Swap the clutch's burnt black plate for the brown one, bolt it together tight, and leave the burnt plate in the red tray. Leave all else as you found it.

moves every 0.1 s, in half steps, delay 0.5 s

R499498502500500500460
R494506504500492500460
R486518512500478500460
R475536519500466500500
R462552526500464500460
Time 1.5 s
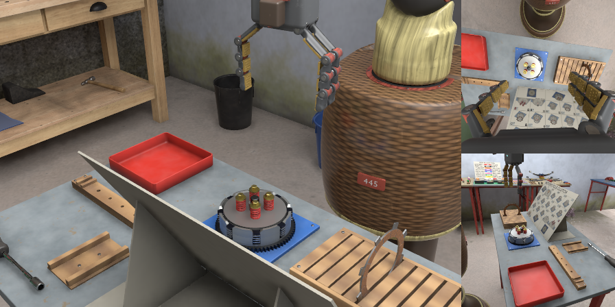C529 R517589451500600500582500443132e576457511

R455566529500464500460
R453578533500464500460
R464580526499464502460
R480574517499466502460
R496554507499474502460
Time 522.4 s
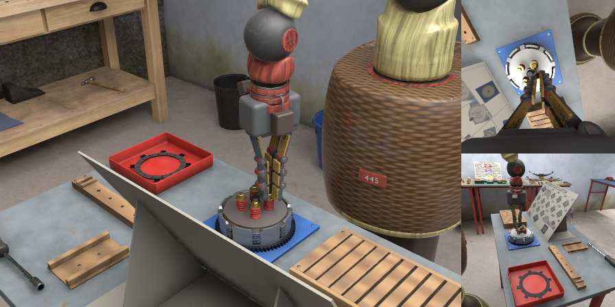C529 R511633453498600499591502541006e552475490

hold
hold
R497522503500502500500
hold
R497522503500502500510
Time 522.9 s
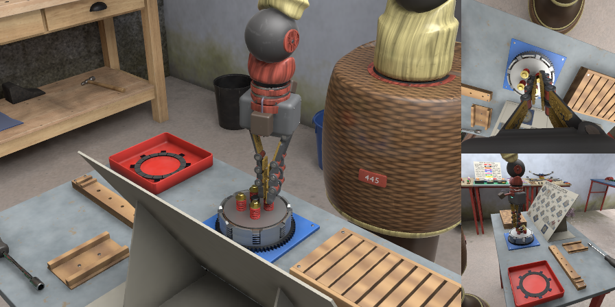C529 R511633453498600500587502450006e552475490

R497514503
R499502504499502497500
R499498504499500496500
hold
R501492503
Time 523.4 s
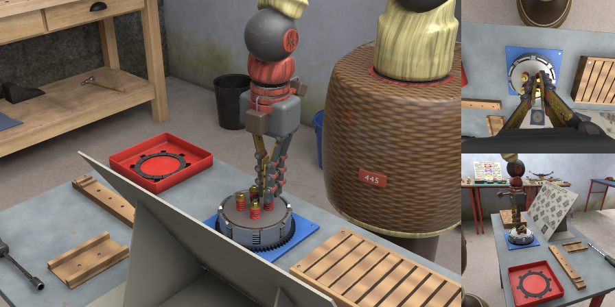C529 R511633453498600500578501437006e552475490

R502484501
R497482495499492502500
R489488488500482500500
R479496481500474500500
R473498474500472500500
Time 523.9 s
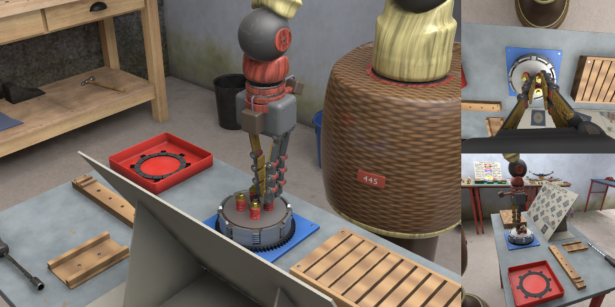C529 R511633453501600500577499437016e551475491

R476498477500472500500
R485498487500474500500
R493504496499482502500
R500512500
R502512501500498500500
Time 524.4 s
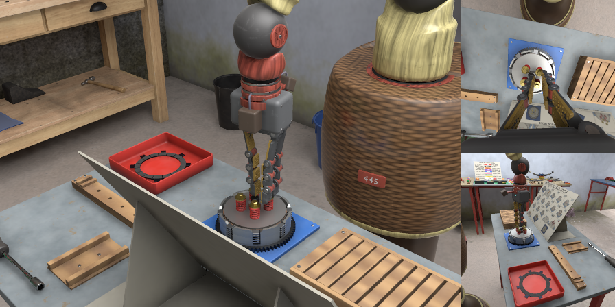C529 R508631450500600500585500448016e551475491

hold
Re492498493
hold
R501500503
R501500503500500500484
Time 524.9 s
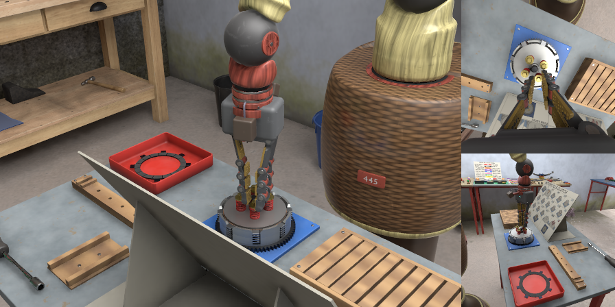C529 R505633447500600500592500462016e549477488

hold
hold
hold
hold
hold
hold
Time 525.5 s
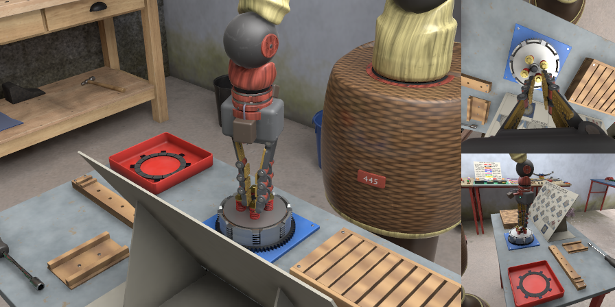C529 R505633447500600500593500462016e548477487

hold
R501498503498502499500
R501498503500532500500
R501498503500576500500
R501506504502606501500
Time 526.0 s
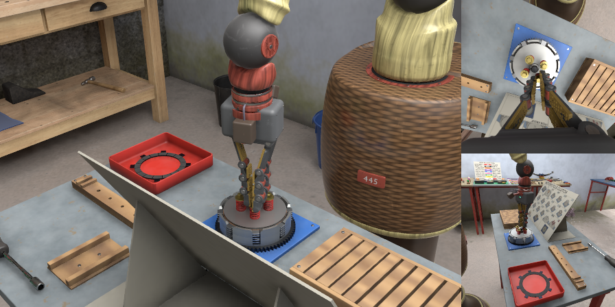C529 R505633447500600500593500462007e548477487

R503518505504614501500
R503522505506614502500
R503522505504614501500
R503522505501614503500
R502522507501614503500
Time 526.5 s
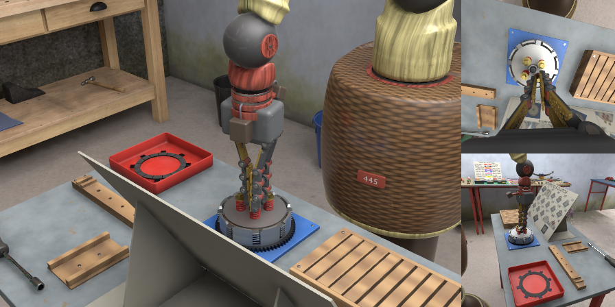C529 R505633447500600500580500440006e548477487

R502522507501584503500
R502522507500540500500
hold
hold
hold
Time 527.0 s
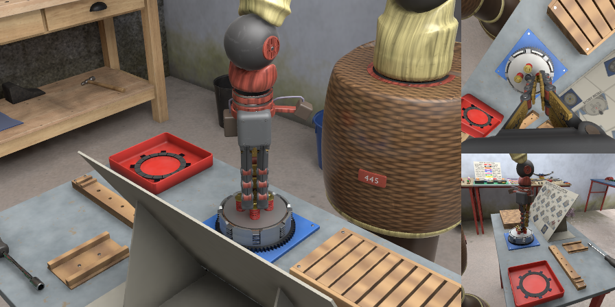C529 R505633447500600502492502400006e548478486

R502508507498502499510
R502498507496502501500
R503496505
hold
R501488503500500500500
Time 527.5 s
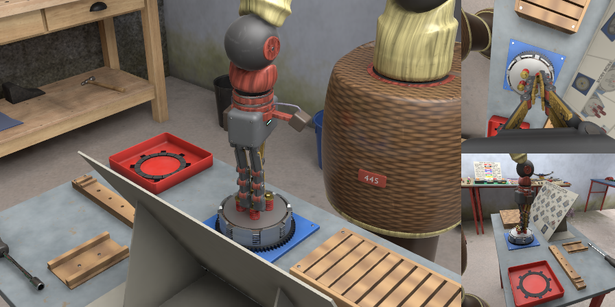C529 R505633447500600502456502410006e548478486

R503480505500492500500
R506482508500456500500
R512492514500416500500
R519498519500394500500
R522498522498388499500
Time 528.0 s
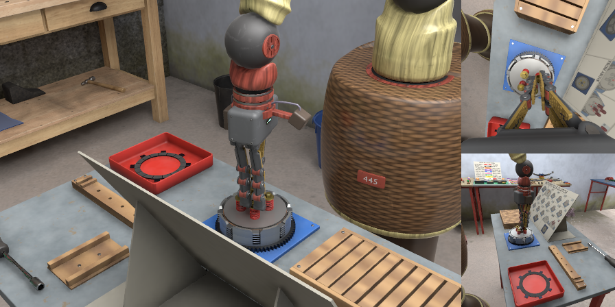C529 R505633447500600500455500410008e549477488

R522498522500388500500
R517498518500388500500
R511496512500388500500
R506496508501390498500
R503498503500390500500
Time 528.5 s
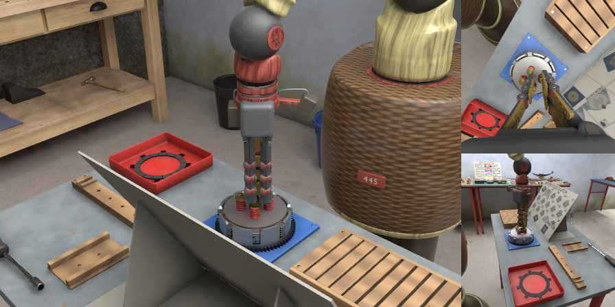C529 R507631449500600500504500400017e551475490

R502498501500390500500
R502498501500388500500
R499498502500396500500
R499506502500434500500
R501514503500474500500
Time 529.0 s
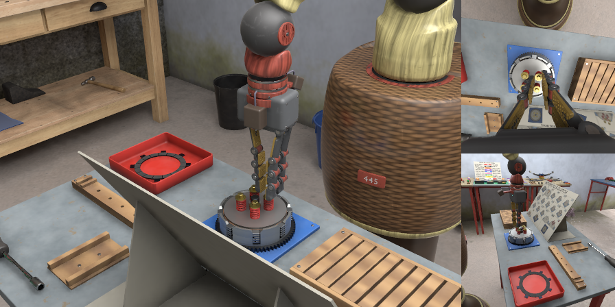C529 R511631453500600500586500449017e553474492

hold
R502502501
hold
hold
R499500502500500500492
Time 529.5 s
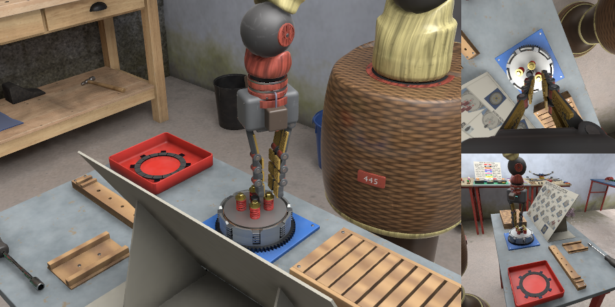C529 R511632453500600500594500534017e553474492

R499500502500500500492
R499500502500500500492
hold
hold
R501498503498500499489
R501498503
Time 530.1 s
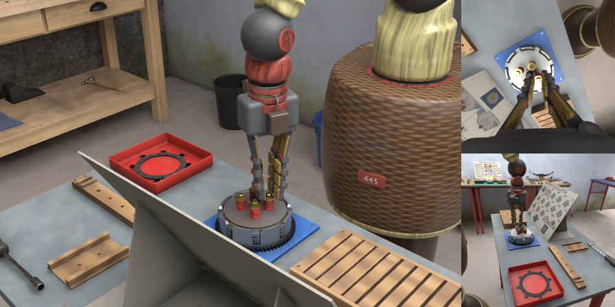C529 R511633453500600500593500536016e552475491

hold
hold
hold
R501506503501502503500
R499522502500502506500
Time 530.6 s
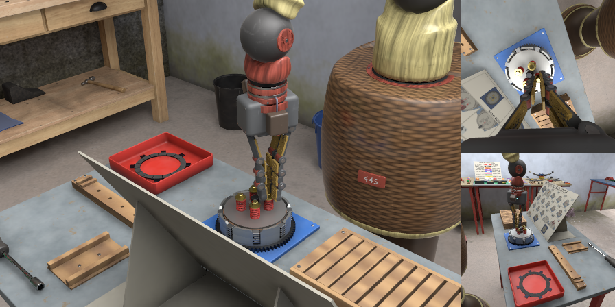C529 R511633453500600500593500536008e552475491

R497530501500524506500
R497530503499562502500
R495530503498592499500
R496530505496604501500
R496530505497608501500
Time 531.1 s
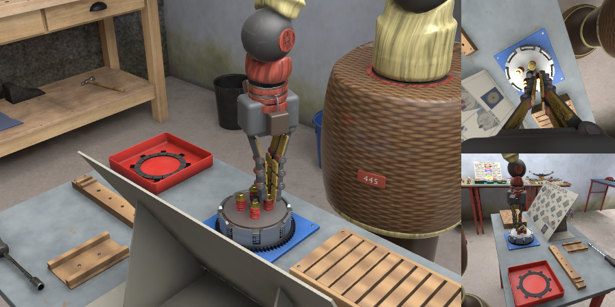C529 R511633453499600500593501536006e552475491

R496530505497608501500
R497530503498586499500
R497532503500546500500
hold
hold
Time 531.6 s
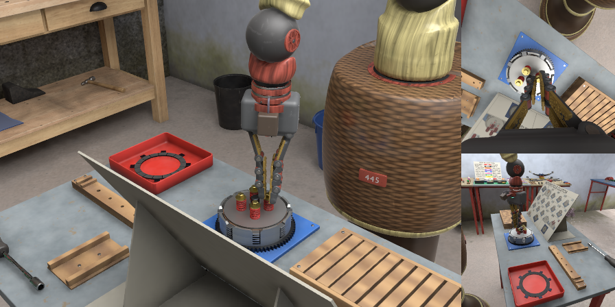C529 R511633453497600499596503474007e552475490

hold
R497514503501504498510
R497500503500504494507
R499494504
R499492504
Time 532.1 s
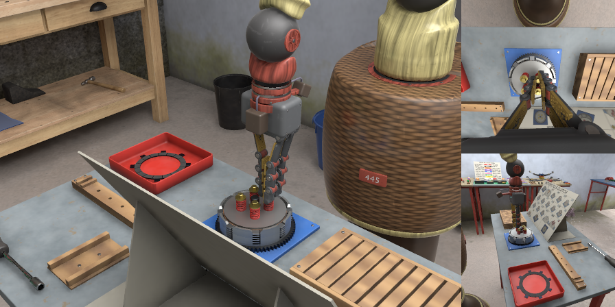C529 R511633453497600500574502433008e552476490

hold
hold
hold
hold
hold
hold
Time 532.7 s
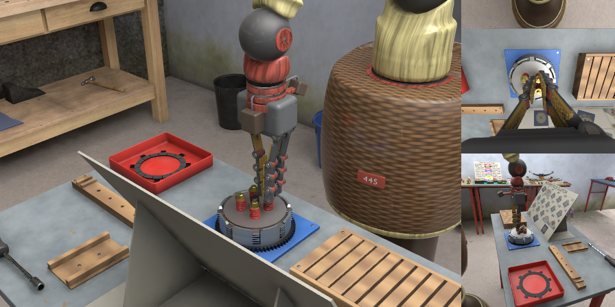C529 R511633453501600500573499432014e552475491

R501490503
R499486502500492500500
R496488507500450500500
R489494513500406500500
R483496520500384500500
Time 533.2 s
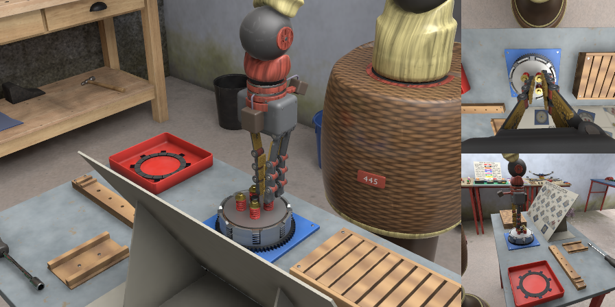C529 R511633453500600500573500431016e552475492

R479498520500382500500
R481498521500380500500
R484498518498378499500
R489498513498376499500
R495498509499376502500
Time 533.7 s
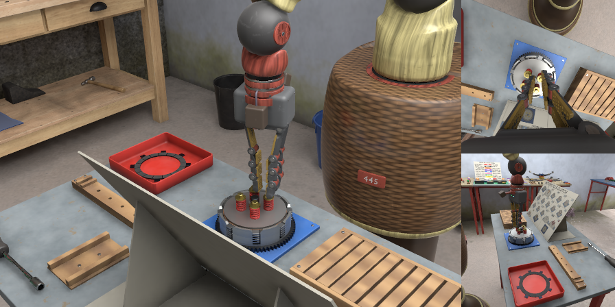C529 R509631455500600500595500469016e553474493

R501498504499376502500
R503498503499382502500
R502504501500420500500
R502512501500466500500
R502512501
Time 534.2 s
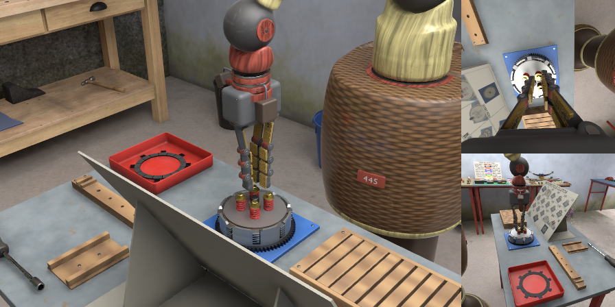C529 R505631459501600499571500570016e550474495

R501504503
hold
hold
R501500503500502500492
R501500503500502500492
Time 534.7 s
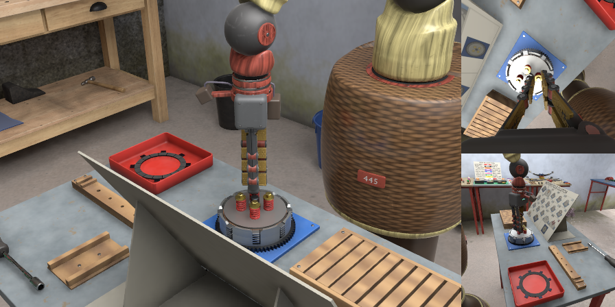C529 R505633459500600500510500600016e549475495

R501500503500500500492
hold
R501500503500500500487
hold
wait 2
R499506502
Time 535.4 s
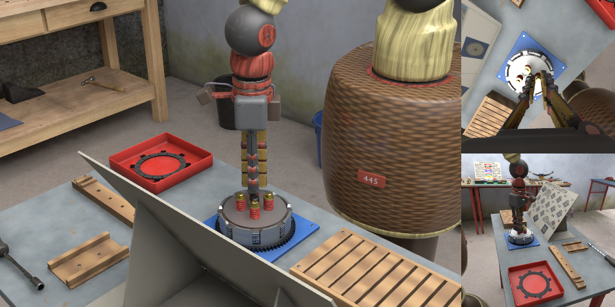C529 R505633459500600500510500599010e549475494

R500520500496502501500
R501530498494520500500
R501532498496556499500
R499532497499588497500
R501532498499600496500
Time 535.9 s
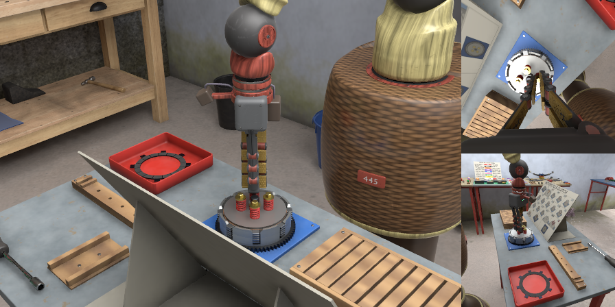C529 R505633459500600500510500599007e549475494

R500530500499604496500
R500530500499604496500
R500530500499586497500
R501530498498548499500
R501530498500518500500
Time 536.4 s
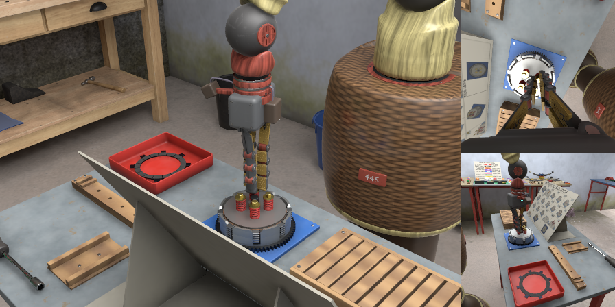C529 R505633459499600497550503586006e548476494

R501530498500506500500
hold
R501524498502502501510
R501508498504502501508
R500498500506502500500
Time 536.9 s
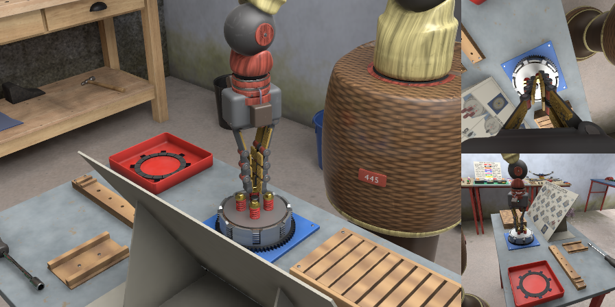C529 R505633460500600497592501539008e548476494

R500494500
R500492500
hold
hold
hold
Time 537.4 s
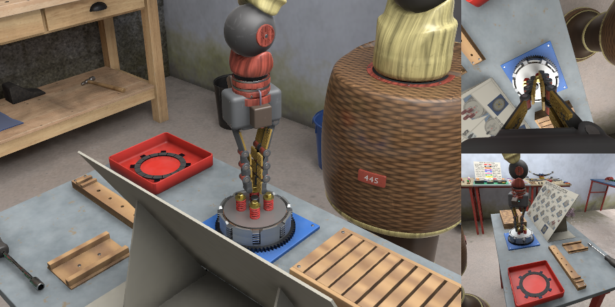C529 R505633459500600499593500538008e548476494

hold
hold
R501490503
R499486502500498500500
R494486494500480500500
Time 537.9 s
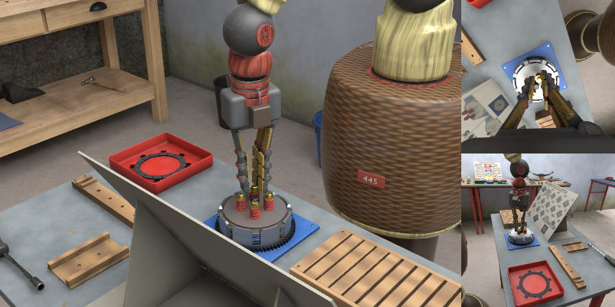C529 R504633459500600500593500537016e549475494

R484494484500462500500
R476498475498452499500
R475498475498450499500
R481498481500450500500
R489498490499452502500
R497506497499470502500
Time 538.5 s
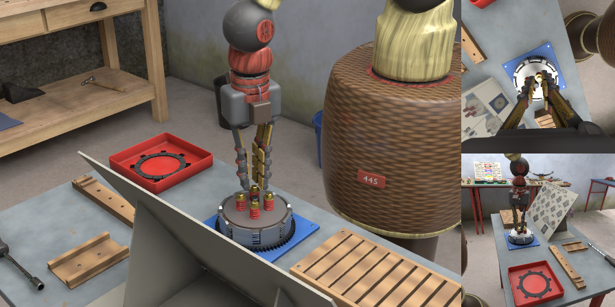C529 R504631459500600500591500542016e549474494

R500512500
R502510501500498500500
hold
R502500501
hold
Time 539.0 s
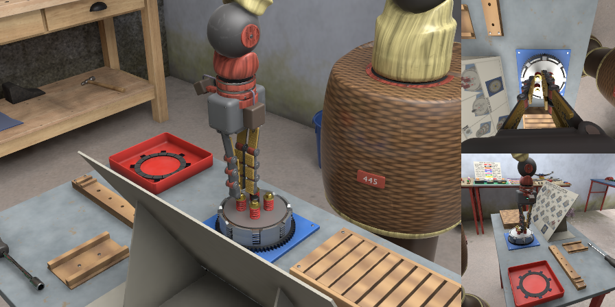C529 R499631453500600500564500577016e546476492

R502500501500500500492
R502500501500500500492
R502500501500502500492
hold
R502500501498500499493
R501498503498500499491
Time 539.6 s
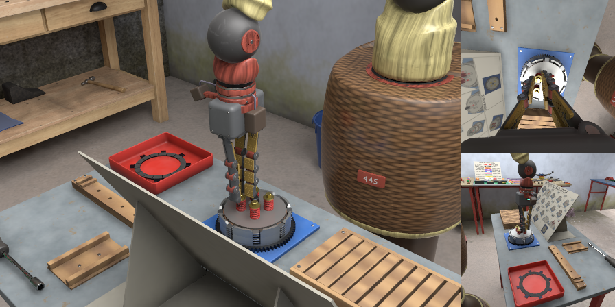C529 R498633453500600500560500580016e545478491

hold
hold
hold
hold
hold
R502504501
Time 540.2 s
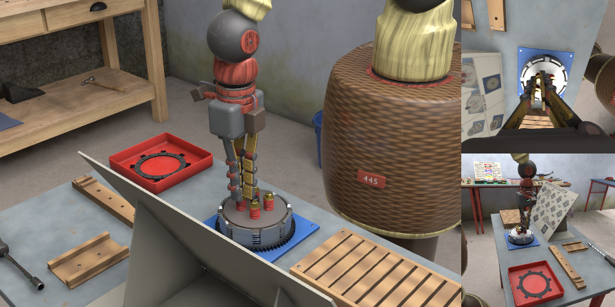C529 R498633453500600500560500580008e545478491

R502510501501506498500
R502516501501544496500
R501524503501586496500
R503528503503610497500
R505530504503614497500
R505530504503614497500
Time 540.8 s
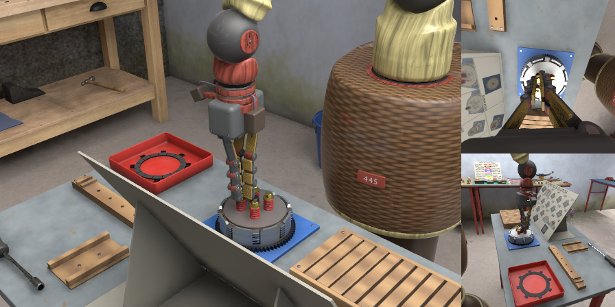C529 R498633453500600500560500580006e545478491

R505530504503608499500
R506530502503572499500
R506530502
hold
R506530502500504500500
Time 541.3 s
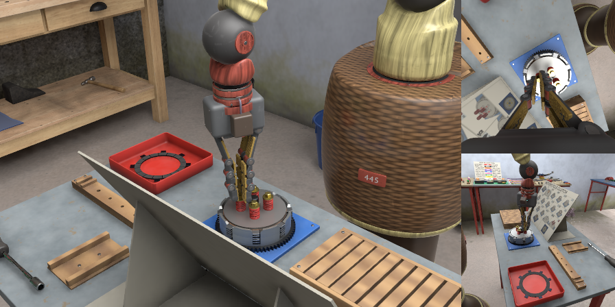C529 R498633453502600500597498523006e543479490

hold
hold
R506514502501502503510
R504500501500502506508
R504494501
